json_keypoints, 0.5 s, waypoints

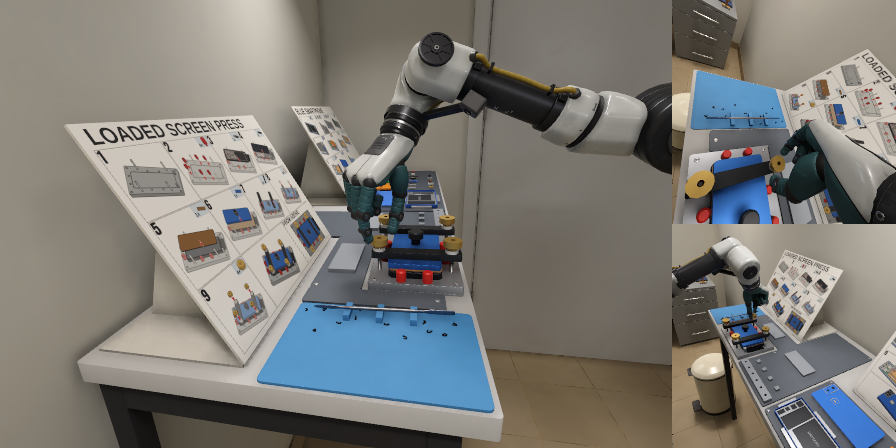R 682 -317 71, 0 0 -100, 77 64 0, 19, tips 15 23 124, 15 71 126, 6 43 74, -10 40 66, -21 39 59. Base. Camera 719 171 240, 5 -95 -31, -100 -4 -6
{"arm": {"points": [682.0, -316.0, 191.0, 666.7, -329.1, 71.1, 696.8, -303.9, 70.9], "thumb": [15.3, 23.0, 124.2], "index": [15.2, 71.2, 125.7], "middle": [6.4, 43.3, 73.9], "ring": [-9.8, 40.1, 65.8], "little": [-21.1, 38.7, 59.2]}, "base": [0.0, 0.0, 0.000]}

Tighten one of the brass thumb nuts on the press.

{"arm": {"points": [684.2, -315.6, 179.9, 671.2, -329.4, 59.8, 697.8, -301.0, 60.0], "thumb": [15.2, 23.0, 124.2], "index": [15.1, 71.0, 125.7], "middle": [6.3, 42.6, 73.3], "ring": [-10.0, 40.0, 64.9], "little": [-20.8, 38.7, 59.4]}}
